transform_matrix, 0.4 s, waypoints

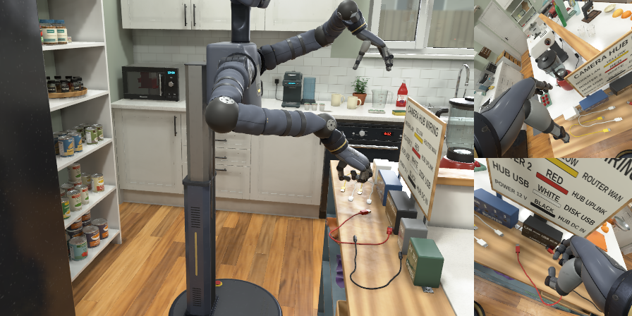R 468 -344 153, 0 20 -98, 100 -2 0, 7, tips 17 31 106, 18 64 108, 6 44 74, -10 40 66, -22 39 59. L 537 9 477, 0 0 -100, -100 0 0, 96, tips 15 12 123, 21 -106 124, 4 -106 125, -13 -107 122, -28 -104 102. Base. Camera 310 -1582 607, -16 94 -30, 99 17 1
right matrix: 0.023 1.000 0.000 0.468 0.979 -0.022 0.204 -0.344 0.204 -0.004 -0.979 0.153; gripper: 0.007; thumb: 0.017 0.031 0.106; index: 0.018 0.064 0.108; middle: 0.006 0.044 0.074; ring: -0.010 0.040 0.066; little: -0.022 0.039 0.059
left matrix: 0.000 -1.000 -0.001 0.537 -1.000 0.000 0.000 0.009 0.000 0.001 -1.000 0.477; gripper: 0.096; thumb: 0.015 0.012 0.123; index: 0.021 -0.106 0.124; middle: 0.004 -0.106 0.125; ring: -0.013 -0.107 0.122; little: -0.028 -0.104 0.102
base: 0.000 0.000 0.000

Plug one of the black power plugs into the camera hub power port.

right matrix: 0.036 0.999 0.018 0.481 0.941 -0.040 0.336 -0.458 0.337 0.005 -0.942 0.036; thumb: 0.017 0.031 0.107; index: 0.017 0.063 0.108; middle: 0.006 0.043 0.074; little: -0.022 0.039 0.060
left matrix: 0.000 -1.000 -0.001 0.537 -1.000 0.000 0.001 0.009 -0.001 0.001 -1.000 0.477
